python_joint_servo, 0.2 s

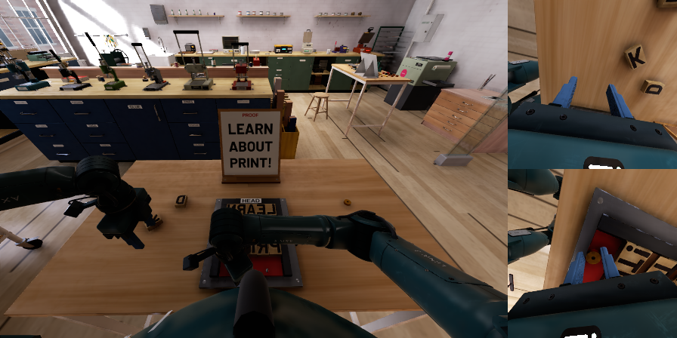R joints 53 6 -83 109 -124 103 150, 286 51 35, 0 0 -100, 81 58 0, 30. L joints 101 72 -114 126 -95 77 -35, 351 294 109, 0 0 -100, 100 2 0, 55. Torso joints 476. Base. Head 0 40. Camera 114 0 533, 77 0 -64, 0 -100 0
right.servo_j([0.932, 0.113, -1.449, 1.897, -2.172, 1.789, 2.623])
right.gripper.move(0.030)
left.servo_j([1.769, 1.254, -1.994, 2.196, -1.655, 1.347, -0.617])
left.gripper.move(0.055)
torso.move(0.476)
base.move(0.000, 0.000, 0.000)
head.move(0.000, 0.700)

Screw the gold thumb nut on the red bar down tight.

right.servo_j([1.013, 0.120, -1.516, 1.896, -2.106, 1.721, 2.197])
